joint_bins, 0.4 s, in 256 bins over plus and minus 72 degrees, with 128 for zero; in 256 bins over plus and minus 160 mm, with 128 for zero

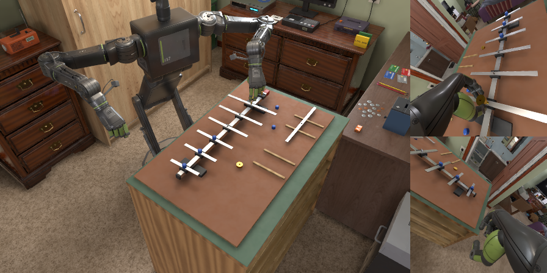R joints 88 107 -85 124 90 -56 3, 350 -420 1013, 0 0 -100, 97 26 0, 15, tips 18 26 107, 17 68 107, 6 43 74, -10 40 66, -21 39 60. L joints 64 69 -65 126 67 -63 27, 428 213 975, 0 0 -100, -86 51 0, 20, tips 15 -29 124, 24 -64 125, 6 -64 125, -10 -42 56, -22 -42 51. Torso joints 434. Base. Camera 1346 -650 1926, -60 39 -70, 56 83 -3

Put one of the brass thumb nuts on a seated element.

128 128 128 128 128 128 128 40 128 128 128 128 128 128 128 128 128 128 128 128 128 128 128 123 128 126 127 122 133 129 12 129 127 128 128 128 128 128 128 128 127 127 127 128 128 128 128 128 128 128
